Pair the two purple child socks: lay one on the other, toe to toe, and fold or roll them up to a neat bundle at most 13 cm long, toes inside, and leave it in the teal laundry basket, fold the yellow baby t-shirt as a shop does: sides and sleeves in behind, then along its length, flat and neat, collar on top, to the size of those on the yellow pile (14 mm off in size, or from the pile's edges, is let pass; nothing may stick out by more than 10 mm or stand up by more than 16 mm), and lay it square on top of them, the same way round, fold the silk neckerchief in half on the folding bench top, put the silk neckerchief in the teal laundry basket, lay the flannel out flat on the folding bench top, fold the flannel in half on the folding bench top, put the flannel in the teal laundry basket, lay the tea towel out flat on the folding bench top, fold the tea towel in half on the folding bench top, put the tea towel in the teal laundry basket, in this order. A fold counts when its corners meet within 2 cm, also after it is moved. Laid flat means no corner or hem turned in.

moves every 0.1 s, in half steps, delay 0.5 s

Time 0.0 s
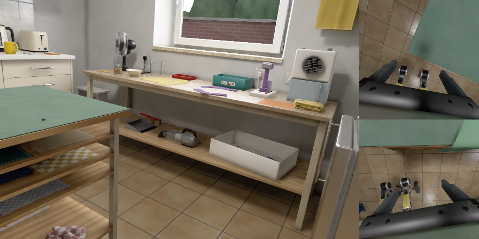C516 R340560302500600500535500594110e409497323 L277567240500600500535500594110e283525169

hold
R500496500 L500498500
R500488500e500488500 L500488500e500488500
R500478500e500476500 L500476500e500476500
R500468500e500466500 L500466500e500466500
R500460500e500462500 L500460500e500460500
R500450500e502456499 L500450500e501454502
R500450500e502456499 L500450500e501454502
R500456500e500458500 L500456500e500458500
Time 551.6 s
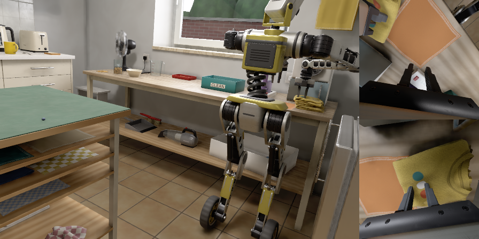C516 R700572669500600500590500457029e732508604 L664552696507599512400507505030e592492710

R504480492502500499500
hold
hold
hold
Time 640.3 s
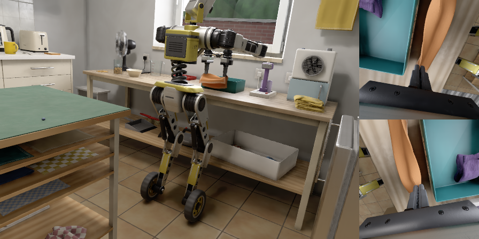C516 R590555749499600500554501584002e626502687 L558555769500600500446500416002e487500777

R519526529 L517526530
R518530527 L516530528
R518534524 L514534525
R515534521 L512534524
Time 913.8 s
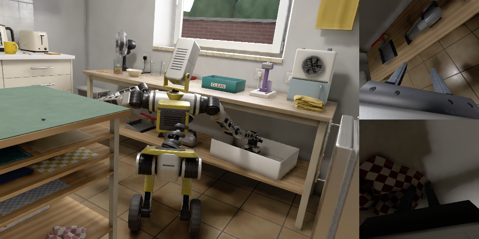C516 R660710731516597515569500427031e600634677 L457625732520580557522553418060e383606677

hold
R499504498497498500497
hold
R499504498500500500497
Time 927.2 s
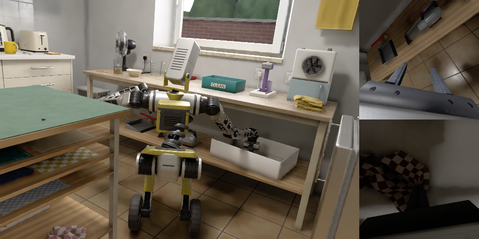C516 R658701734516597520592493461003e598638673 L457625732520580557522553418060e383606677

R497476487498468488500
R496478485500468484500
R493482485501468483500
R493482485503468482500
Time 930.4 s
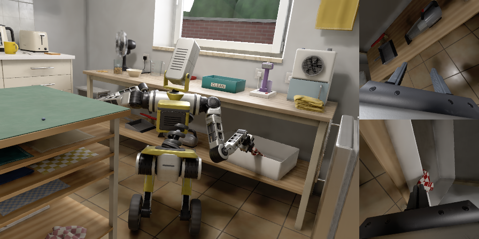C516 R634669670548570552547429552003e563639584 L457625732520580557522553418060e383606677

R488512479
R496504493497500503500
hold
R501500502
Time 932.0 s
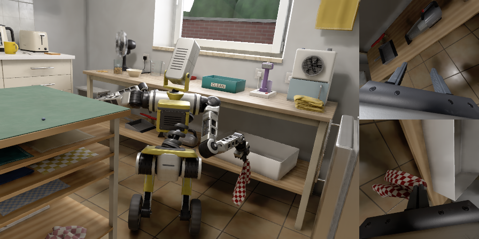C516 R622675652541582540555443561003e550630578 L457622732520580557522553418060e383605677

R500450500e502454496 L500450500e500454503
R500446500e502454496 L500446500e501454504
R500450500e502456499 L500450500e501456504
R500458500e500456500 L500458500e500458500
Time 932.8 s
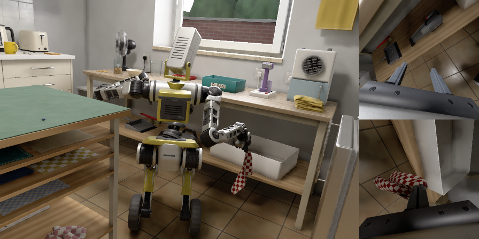C516 R622658652541582540555443561003e550614578 L457605732520580557522553418060e384588678

R500456500e500456500 L500456500e500456500
R500458500e498456501 L500460500e499458498
R500458500e497456500 L500458500e499456498
R500456500e499456498 L500454500e500454500
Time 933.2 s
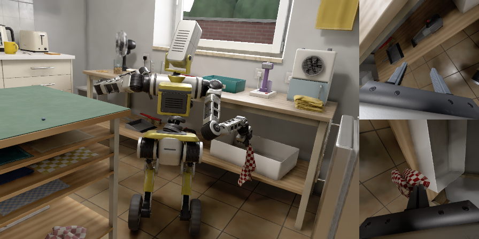C516 R622648652541582540555443561003e550604578 L457596733520580557522553418060e384578678

R500456500e499456498 L500456500e500456500
R500456500e500456500 L500458500e500456500
R500454500e499456498 L500454500e500456500
R500456500e499456498 L500456500e500456500
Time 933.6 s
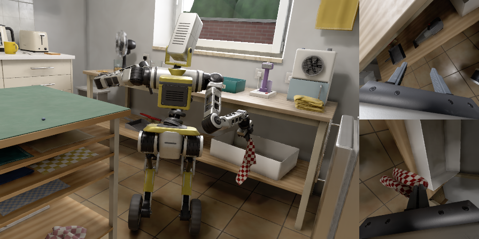C516 R622639652541582540555443561003e550594578 L457586732520580557522553418060e384569677

R500456500e499456498 L500456500e500456500
R500458500e499456498 L500458500e500456500
R500458500e500456500 L500456500e500456500
R500456500e500456500 L500456500e500456500
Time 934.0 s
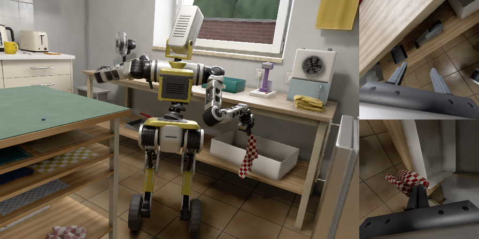C516 R622628652541582540555443561003e550585578 L457575732520580557522553418060e384559677

R500454500e500456500 L500454500e500456500
R500454500e499456498 L500456500e500456500
R500456500e499456498 L500456500e500456500
R500458500e499456498 L500458500e500456500
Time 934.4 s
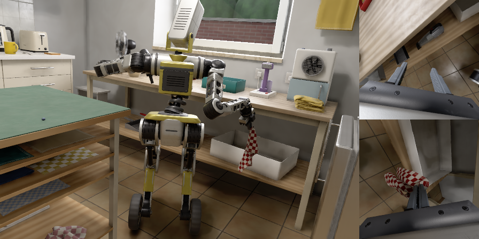C516 R622618652541582540555443561003e550575578 L457566733520580557522553418060e384550677

R500458500e500456500 L500458500e500458500
R500456500e500456500 L500456500e500458500
R500456500e500456500 L500456500e500456500
R500458500e500456500 L500458500e499456498
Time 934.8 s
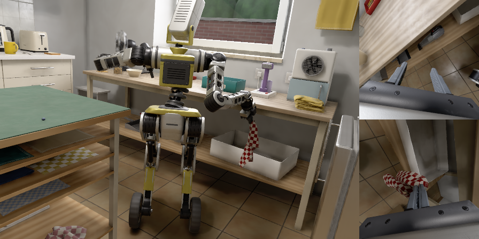C516 R622610652541582540555443561003e550566578 L457557732520580557522553418060e384540678

R500458500e500456500 L500456500e500456500
R500456500e500456500 L500458500e500456500
R500454500e500456500 L500456500e500456500
R500456500e500456500 L500456500e500456500
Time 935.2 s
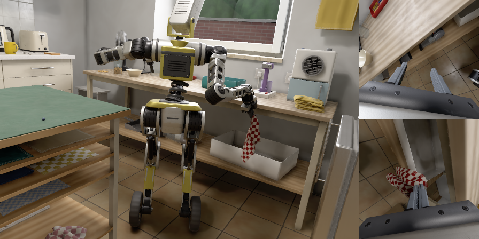C516 R622600652541582540555443561003e550556578 L457548732520580557522553418060e384531677

R500462500e498458501 L500460500e499458498
R500468500e497460503 L500468500e499460496
R500474500e497468503 L500476500e499468496
R500482500e497478500 L500482500e499478498
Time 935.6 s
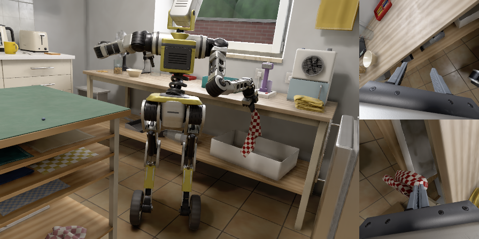C516 R622590652541582540555443561003e550547578 L457537732520580557522553418060e384521677

R500488500e499490498 L500488500e500488500
Re499496498
hold
hold
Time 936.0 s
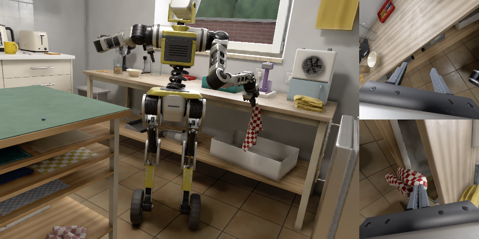C516 R622584652541582540555443561003e550538579 L457531732520580557522553418060e383513677

hold
hold
hold
hold
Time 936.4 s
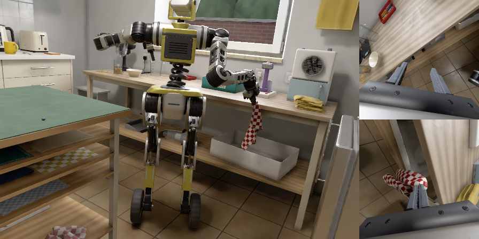C516 R622582652541582540555443561003e549537579 L457530732520580557522553418060e383511677

hold
hold
hold
hold
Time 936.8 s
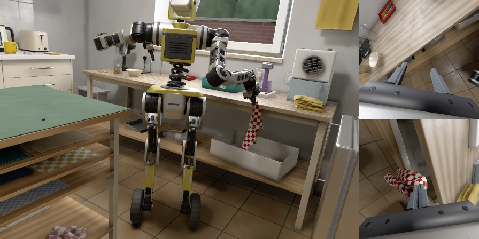C516 R622582652541582540555443561003e549537579 L457530732520580557522553418060e383511677

hold
hold
hold
hold
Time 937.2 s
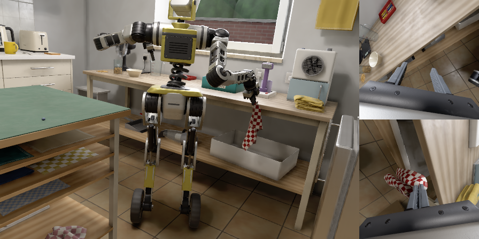C516 R622582652541582540555443561003e549537579 L457530732520580557522553418060e383511677

hold
hold
hold
hold
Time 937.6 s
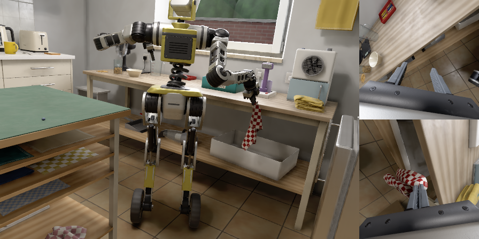C516 R622582652541582540555443561003e549537579 L457530732520580557522553418060e383511677

hold
hold
hold
hold
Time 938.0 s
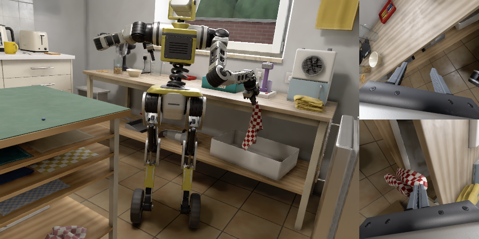C516 R622582652541582540555443561003e549537579 L457530732520580557522553418060e383511677

hold
hold
hold
hold
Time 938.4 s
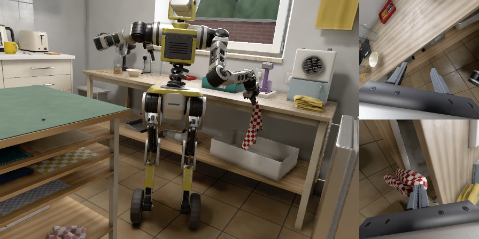C516 R622582652541582540555443561003e549537579 L457530732520580557522553418060e383511677

hold
hold
hold
Re511488491
Re529468475
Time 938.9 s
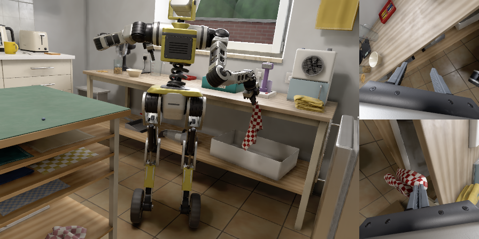C516 R622582652541582540555443561003e549537579 L457530732520580557522553418060e383511677

Re542454467
Re548448467
Re542454475
Re525472486
hold
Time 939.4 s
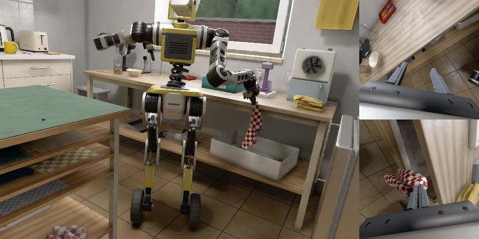C516 R622582652541582540555443561003e552534576 L457530733520580557522553418060e383511677

hold
hold
hold
R485508510497500503500e492524512 L503500500499500498500
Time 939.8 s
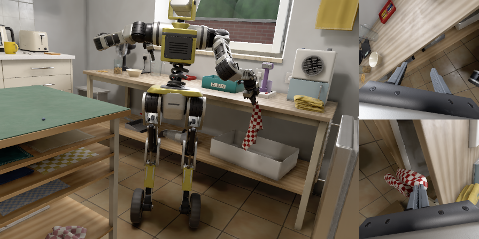C516 R622582652541582540555443561003e560525571 L457530733520580557522553418060e383511677

R471516522492500506500e482550526 L506502500497502497500
R458520533489498509500e475570542 L508502501496502495500
R448524541486496512500e485568547 L510504499496502493500
R441526548485496513500e503560547 L512508498496502493500
R438522547485496513500 L512510498496504493500
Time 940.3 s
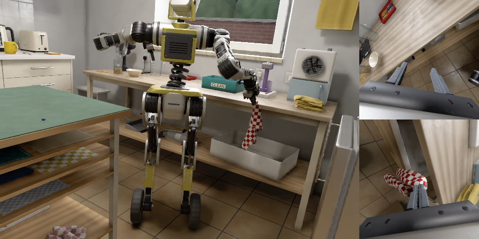C516 R622582652541582540555443561003e560527572 L457530732520580557522553418060e383511677

R439516546486496514500 L513510497495504491500
R441510545488496513500 L513510497494502490500
R444504542489496512500 L515512496492504491500
R446498541492494512500 L515514496494504490500
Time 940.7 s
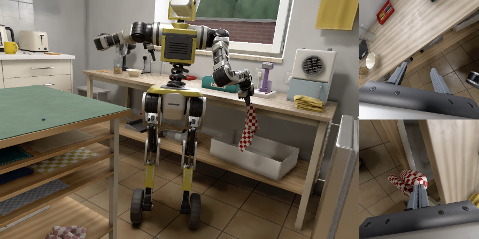C516 R612587660534588533557453567003e557540581 L459530732524580554523550416060e384512677

R449492538492494512500e526530543 L515514496494504490500
R449490538492494512500 L516514494492504488500
R449486538492494512500 L519516494492504488500
R449482538493492511500 L518518493494504490500
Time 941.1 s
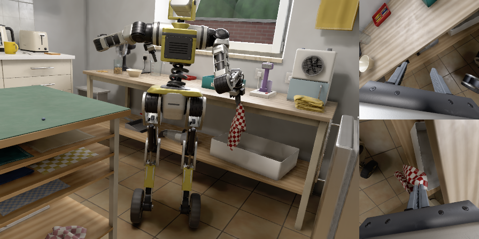C516 R599590670524594525559465573003e561550591 L462533732531581550524544414060e384513676

R449480538496492511500 L516518491494504490500
R449480538498494510500 L516518491492504488500
R446478538499496511500 L516518491492504488500
R446476538501498510500 L516520491494504490500
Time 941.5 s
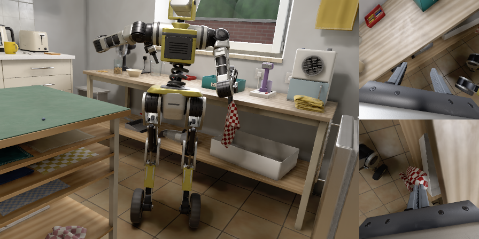C516 R588589678515597520559475577003e566556601 L465536731539580545525538411060e383515675

R446472538502500509500e494518558 L515522490495504488500
R446466541505502509500e558504556 L514526486494504487500
R443458544506504510500e632480569 L516532481496502485500
R441452542506504510500e650462593 L517540477496502483500
